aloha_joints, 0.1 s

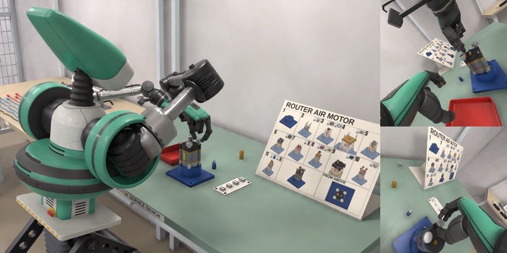R joints 128 4 -115 85 99 -102 139, 496 -16 158, -1 -1 -100, 36 -93 1, 18, tips 15 30 124, 25 62 125, 7 63 125, -10 43 56, -22 42 51. L joints 77 58 -67 93 116 -50 -47, 568 145 121, 15 -31 -94, -37 86 -34, 68, tips 15 -5 125, 24 -88 125, 6 -88 125, -10 -40 66, -22 -39 60. Torso joints 228. Base. Camera -512 -1039 722, 64 68 -34, 73 -68 1
[1.348, 1.005, -1.165, 1.625, 2.031, -0.874, -0.816, 0.71, 0.015, -0.005, 0.125, 0.024, -0.088, 0.125, 0.006, -0.088, 0.125, -0.010, -0.040, 0.066, -0.022, -0.039, 0.060, 2.241, 0.066, -1.999, 1.487, 1.735, -1.786, 2.429, 0.19, 0.015, 0.030, 0.124, 0.025, 0.062, 0.125, 0.007, 0.063, 0.125, -0.010, 0.043, 0.056, -0.022, 0.042, 0.051, 0.228, 0.000, 0.000, 0.000]

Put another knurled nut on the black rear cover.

[1.348, 1.003, -1.166, 1.622, 2.031, -0.875, -0.817, 0.71, 0.015, -0.004, 0.125, 0.024, -0.088, 0.125, 0.006, -0.088, 0.125, -0.010, -0.040, 0.066, -0.021, -0.039, 0.060, 2.306, 0.202, -1.998, 1.720, 1.565, -1.581, 2.137, 0.28, 0.015, 0.025, 0.124, 0.025, 0.068, 0.125, 0.007, 0.068, 0.125, -0.010, 0.043, 0.058, -0.022, 0.041, 0.052, 0.228, 0.000, 0.000, 0.000]
